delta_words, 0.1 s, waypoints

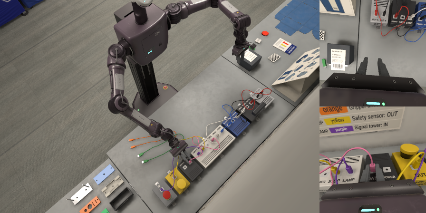R 38 1371 330, 62 38 -69, -74 0 -67, 15. L 417 1225 957, 17 97 -18, -75 0 -67, 29. Base. Camera 1438, -9 88 46, 99 10 0

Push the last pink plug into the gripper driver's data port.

R down 8 tipaway 1 tipleft 1 close 15 L right 1 down 1 near 1 tipaway 0 B500501500
